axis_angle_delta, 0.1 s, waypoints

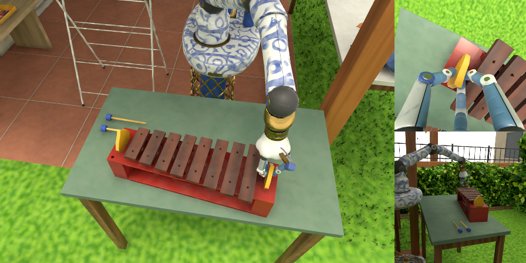R 674 247 171, 19 6 -98, -10 -99 -8, 6, tips 0 -17 147, 6 6 145, -6 6 144. Base. Camera 1114 102 901, -60 -9 -79, -16 99 0

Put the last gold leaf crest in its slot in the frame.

position: 0.0 -0.1 -0.4; rotation: 0.80 -0.58 -0.17 0.8; gripper: 0.0; thumb: 0.0 1.4 -0.6; index: -1.2 -0.9 -0.8; middle: 1.1 -0.9 -0.8
base: 0.0 0.0 0.0
